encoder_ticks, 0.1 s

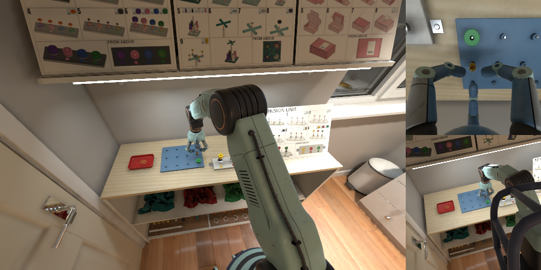R joints 3 38 83 0 51 -46, 566 -27 55, 0 0 -100, 73 68 0, 31, tips 0 -23 133, 20 12 132, -20 12 133. Torso joints 288. Base. Head -25 42. Camera 48 175 666, 67 -31 -67, -42 -91 0
2078,2483,2992,2052,2634,1525,31,0,-23,133,20,12,132,-20,12,133,288,0,0,2048,1765,2525

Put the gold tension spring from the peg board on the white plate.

2080,2488,2994,2052,2627,1523,28,0,-21,132,18,11,131,-18,11,132,288,0,0,2048,1765,2525
